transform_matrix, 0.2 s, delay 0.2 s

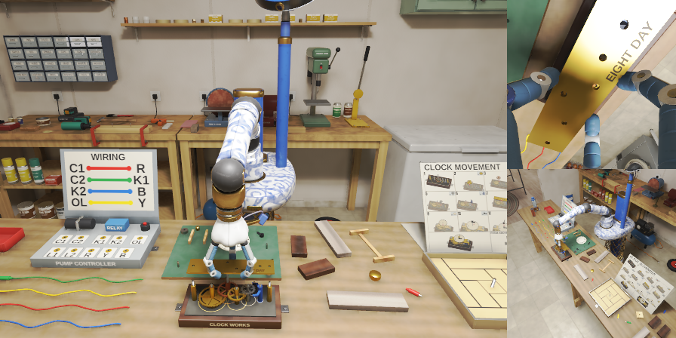R 673 -7 123, 1 0 -100, 100 2 1, 61, tips 0 -44 147, 31 19 146, -31 19 146. Base. Camera 1315 72 651, -93 -3 -38, -3 100 0
matrix: -0.024 1.000 0.006 0.673 1.000 0.024 -0.005 -0.007 -0.005 0.006 -1.000 0.123; gripper: 0.061; thumb: 0.000 -0.044 0.147; index: 0.031 0.019 0.146; middle: -0.031 0.019 0.146
base: 0.000 0.000 0.000

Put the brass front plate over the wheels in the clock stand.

matrix: -0.020 1.000 0.006 0.693 1.000 0.020 -0.005 -0.006 -0.005 0.006 -1.000 0.121; gripper: 0.046; thumb: 0.000 -0.028 0.143; index: 0.028 0.009 0.145; middle: -0.028 0.008 0.144
